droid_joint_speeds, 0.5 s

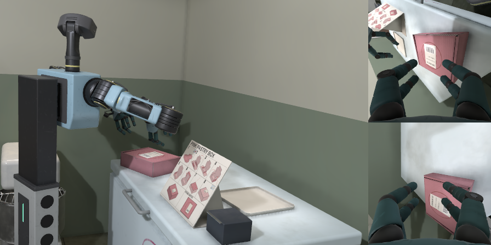R joints 59 62 -74 141 31 -82 -104, 451 -168 196, 67 3 -74, -74 -3 -67, 48, tips 19 -31 131, 19 33 131, -19 33 131, -19 -31 131. L joints 101 64 -118 117 124 -34 -63, 442 101 196, 13 -73 -67, 7 69 -72, 46, tips 19 31 131, 19 -31 131, -19 -31 131, -19 31 132. Torso joints 802. Base. Camera -828 -1597 612, 69 70 -17, 72 -69 6

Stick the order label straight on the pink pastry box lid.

[0.00, 0.01, 0.00, 0.01, 0.00, 0.00, 0.00, 0.58, 0.000, 0.000, 0.000, 0.000, 0.000, 0.000, 0.000, 0.000, 0.000, 0.000, 0.000, 0.000, 0.00, 0.01, 0.00, 0.00, 0.00, -0.01, -0.01, 0.59, 0.000, 0.000, 0.000, 0.000, 0.000, 0.000, 0.000, 0.000, 0.000, 0.000, 0.000, 0.000, 0.000, 0.000, 0.000, 0.000]
